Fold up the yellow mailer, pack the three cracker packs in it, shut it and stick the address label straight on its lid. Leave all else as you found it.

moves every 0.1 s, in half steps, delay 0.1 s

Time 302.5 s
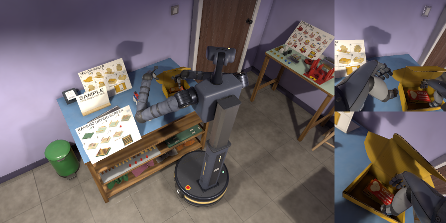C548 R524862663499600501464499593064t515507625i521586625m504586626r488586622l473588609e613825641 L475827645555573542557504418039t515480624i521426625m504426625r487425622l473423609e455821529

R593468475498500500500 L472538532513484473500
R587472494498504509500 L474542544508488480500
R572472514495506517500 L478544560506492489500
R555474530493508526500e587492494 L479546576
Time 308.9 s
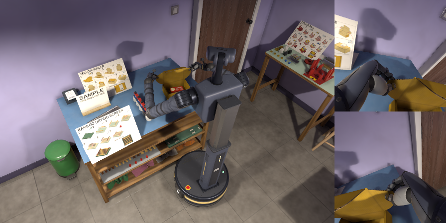C548 R552851703418558499498500600001t515538625i521553626m504555626r488559621l473553609e656830631 L475851674562557554565500424002t515464625i521447626m504446626r487443622l473447609e471836551

Rt502521492i500493496m501492497r500499500 Lt502483494i500506497m501506497r500502499l500503500
Rt502521492i500491497 Lt502479492i499508496m501507496r501503499
Ri499491496m500492496r500498500 Lt502481493
Rt502518493i499490496m500491496 Li499509496m500508496
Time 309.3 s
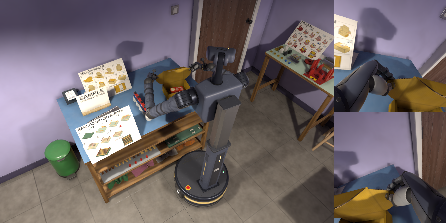C548 R552851703418558499498500600000t515541624i522554625m504555626r488559621l473550609e656830631 L475851674562558554565500424000t515461624i521447625m504447626r488445621l473450609e471836551

Lr500502499
Rr500498499 Lt502483493
hold
hold
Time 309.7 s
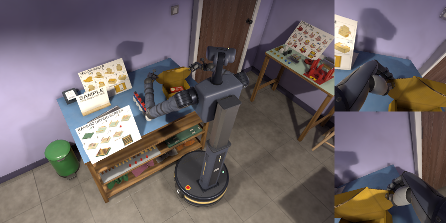C548 R552851703418558499498500600000t515541624i521554625m503554626r487557621l473550609e656830631 L475851674562557554565500424000t515460624i521448625m503447626r488445621l473450609e471836551

hold
hold
R500500492500508500500 L503500493500492500500
R502498479500524500500 L511500483500476500500
R504498469500536500500 L517498474500466500500
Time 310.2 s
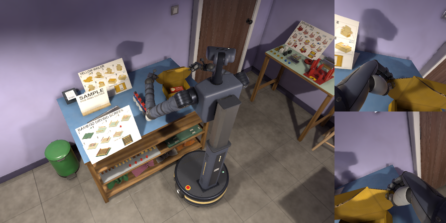C548 R552851703418558502503500600000t515541624i521554625m503554626r487557621l473550609e656831630 L476851674559558556569500427000t515460624i521448625m503447626r488445621l473450609e472836550

R503498467500540500500e465556448 L521498473500462500500
R499498467500540500500 L524498477500460498500
R493498467500538502500 L529500480500460498500
R488500464498538502500 L533500481500462500500
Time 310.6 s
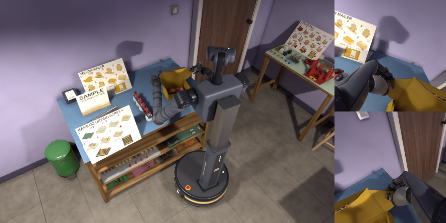C548 R553850697423558526531499595000t515541624i521553625m503554626r487558621l473550609e649843620 L479850669541558571587500450000t515460624i521448625m503447626r488445621l473450609e484847545

R486500462498540500500 L535500481500462500500e587536505
R481502459500540500500 L541502483500460498500e571524506
R472502455500538500500e425526462 L550504486500460498500e555516509
R460504453498538500500e425510485 L560506492500462498500e547508519
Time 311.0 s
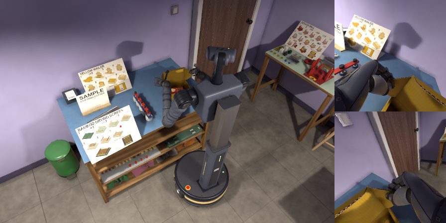C548 R551850689433558547557499582000t515541624i521554625m503554626r487556620l473550609e636852609 L485850664518558580597500477000t515460624i521447625m503447625r488445621l473450609e501854546

R448506458498538500500e424498506 L568508502500464498500e544502534
R457516458503530504500e452494514 L561516498504472499500e522500520
R484530454507514507500e505498505 L543530479510486500500e486502480
R504544452510504510500e538508484 L527544464512496500500m501504498e462502453
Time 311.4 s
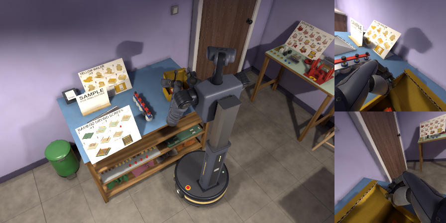C548 R545852679446554564576499565000t517540624i522555625m503552625r488556620l473550609e624853609 L497852661498554584600501502000t517461624i521447625m503449624r488447621l473450609e507855548

R511554453510498510500 L523556461514500499500e472504442
R508558462510498510500 L518558468514502499500e491508445
R504556471508498509500 L514556477512504500500
R500544482506496507500t499519492i498488495m501494497e515512464 L510546488508504498500
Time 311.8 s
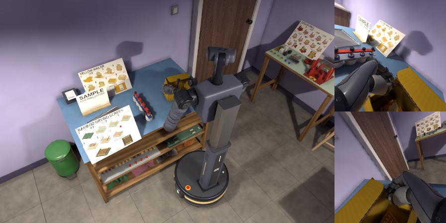C548 R548861671442544569577499564000t517540624i522555625m503552626r488556620l473550609e631855602 L500861653497543590600501503000t517461624i521446625m504449625r488447621l473450609e504857536

R498524492 L507526496t499482493
R497510496498498500500
hold
hold
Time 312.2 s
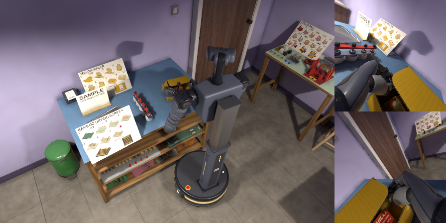C548 R548864670441542569576499565000t516540624i520555625m504553626r488556620l473550609e632856599 L501864652498542591600500502000t517461624i521446625m504449625r488447621l473450609e504857534

L502504502t499491497i500505498m500502499
L502504500t501500500i500501500m500501500
L500504498t500501500i500499500m500498500r500498500l500498500
L500504498500504500500t500503500i500497500m500497500r500497500l500497500
L499502496t499503500i500496500m500496500r500495500l500495500
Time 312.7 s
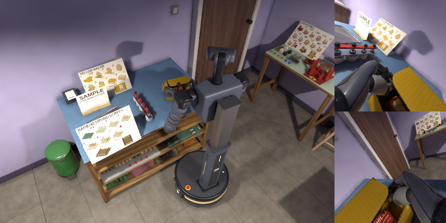C548 R548864670441542569576500565000t516540624i520555625m504553626r488556620l473550609e632856599 L501864652499542591600500501002t517463624i521445625m504447625r488446620l473449609e503857533

L498500490t499508500i500492500m500490500r500492501l499489500
Rt499518492 L492484461t499515500i500483499m500484500r500488501l499481500
L484468434498502500500t499520500i499480499m500474499r500485501l499478501
R496504499 L477460446488506500500i500484500m500482500e455484460
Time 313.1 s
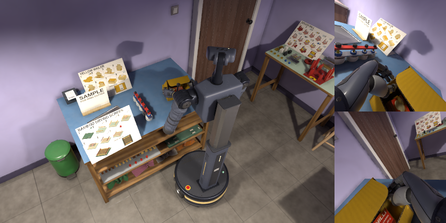C548 R548864670441542569576500565000t516540624i520555625m504553626r488556620l473550609e632856599 L500862646500542591600500500026t516473624i521432625m504434625r488435621l472434610e501856525

L471458477478512502500i500493501m500491500r500489500l501488499
L466456503472516504500r500492500
L464456515468518504500m500501500
L465456519468518504500
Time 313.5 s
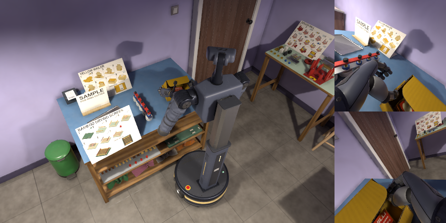C548 R547864670441542569576500565000t516540624i520554625m504553626r488556620l473550609e632856599 L493853641507557582600501491050t515486624i521421626m504420625r488422622l473419609e488851528

L467456519468518504500
L465456517466518505500e445460560
L469460517468516504500e449458558
L480474510480510502500e470474535
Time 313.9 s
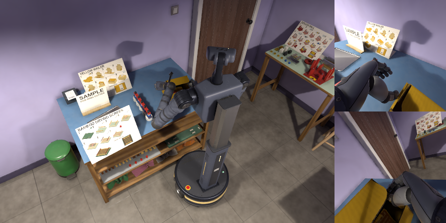C548 R547864670441542569576500565000t516540624i520554625m504553626r488556620l473550609e632856599 L486844644514575564597501477050t515486624i521421626m504420625r488421622l473418609e477843540

hold
hold
hold
Rt498519493 L506496509494514501500t500504500i500496500m500496500r500496500l500496500
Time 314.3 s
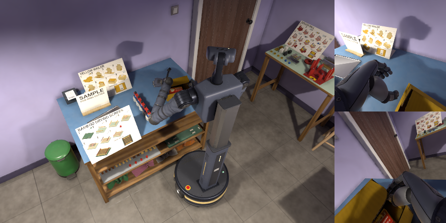C548 R547864670441542569576500565000t516540624i520554625m504553626r488556620l473550609e632856599 L485842644516579559597500474050t515486624i521421626m504420625r488420622l473418609e476842542

L511492516486528503500t500512500i500488500m500488500r500487500l500488499
L512490520484532503500t500516500i500484500m500484500r500484500l500486497
L512490520484532503500
L512490520484534503500
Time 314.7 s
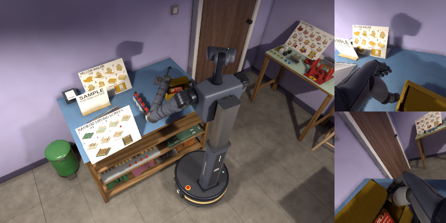C548 R547864670441542569576500565000t515540624i520554625m504553626r488556620l473550609e632856599 L487841647525584548590498456076t515498625i521407626m504407625r488407622l473406607e472838547

L514490520484534503500r500498500
L514492520484532503500
L514492520484532503500
L512490520484532501500
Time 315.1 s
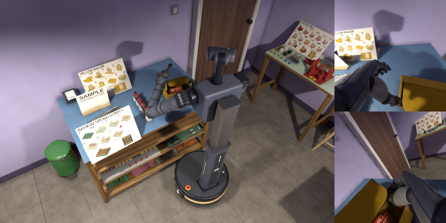C548 R547864670441542569576500565000t515540624i520554625m504553626r488556620l473550609e632856599 L491839650532590530576494436083t515503624i521404626m504404625r488403622l474407608e469832554

L515490521484532501500
L515492521484532503500e492468538
L514492520484532503500
L514490520484532503500
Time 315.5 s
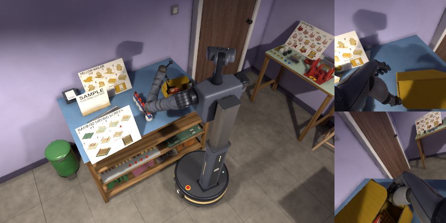C548 R547864670441542569576500565000t515540624i520554625m504553626r488556620l473550609e632856599 L494837654535593510559486420083t515503624i521404626m504404625r488403622l474407608e467825562

L517492521484532503500
L517492521486532503500
L518498519486530503500
L531516514492518502500
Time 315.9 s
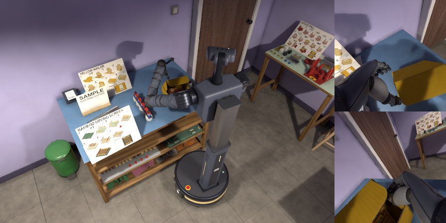C548 R547864670441542569576500565000t515540624i520554625m504553626r488556620l473550609e632856599 L498836658534594491538477410083t515503624i521404626m504404625r488403622l474407608e469820572

L545536509
L550546506500500500500
L550546506
L551546508
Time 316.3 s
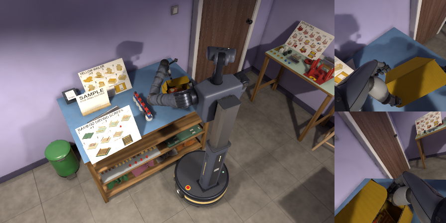C548 R547864670441542569576500565000t515540624i520554625m504553626r488556620l473550609e632856599 L507843659532594486533475409083t515503624i521404626m504404625r488403622l474407608e474824574

L548544506
L529526504
hold
L500502500
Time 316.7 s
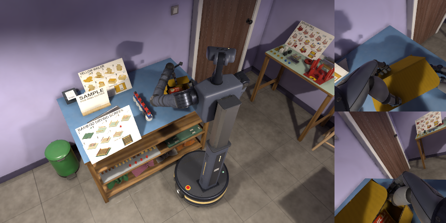C548 R547864670441542569576500565000t515540624i520554625m504553626r488556620l473550609e632856599 L515850660532594486533475409084t515503624i521404626m504404625r488403622l474407608e478827574

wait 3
Rt499510496i500495498m500497498
Rt500501500i500500501m500499500
Rt500498500i500502500m500501500r500502500l500502500
Rt500497500i500503500m500503500r500503500l500503500
Rt500497499i500504499m500504499r500505500l500505500
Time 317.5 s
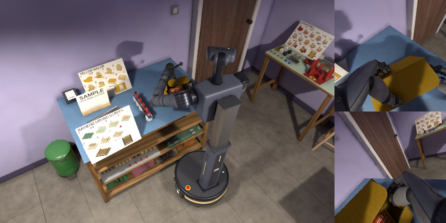C548 R547864670441542569576500565002t516538625i520556625m504554626r488557620l473550609e632856599 L515850660532594487533476409084t515503624i521404626m504404625r488403622l474407608e478827574

Rt499493500i500508500m500508499r500509501l500512500 Lr500501499
Rt500487500i500513500m500512499r500510501l499518500
Ri501510500m500512500r500510501l500512500
Rt500493500r500504500l501508500 Lm500501501
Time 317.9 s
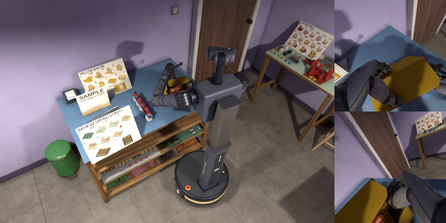C548 R547865670441543568576500565021t515529625i520566625m503564625r487567621l472565610e632856599 L515850660532594487533475409084t516503624i521404626m504404625r488404621l474407608e478827574

Rl500505500 Lr500500501
hold
hold
hold
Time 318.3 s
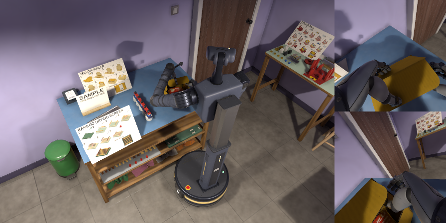C548 R547864670441543568576500565030t515524625i521569625m503570625r488570621l472572609e632856599 L515850660532594487533476409084t516503624i521404626m504404626r488403622l474407608e478827574

hold
Lm500501500
hold
R510492482 Lm500501499
R526478450500502500500
R539470441497502496500
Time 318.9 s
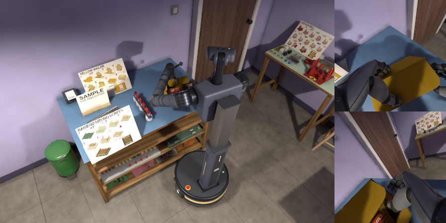C548 R549863667441543569576500565030t515524625i521569625m503570625r488569621l472572609e633856598 L515850661532594487533475409084t516503624i521404626m504404625r488404622l474407608e478827574

R541474461490502490500e526500487
R539482492483502485500e516496507 Lt499500500
R536488515478502480500e506496519
R536492525473500479500
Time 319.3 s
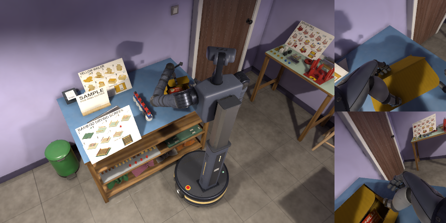C548 R559858661447556564577500564030t515524625i521569625m503570625r488569621l472572609e638857596 L515850660532594487533475409084t515503624i521404626m504404625r488403622l474407608e478827574

R536492525473500479500 Lm500500501
R526492519480500482500 Lt500499500
R512496508
R502498502498500498500
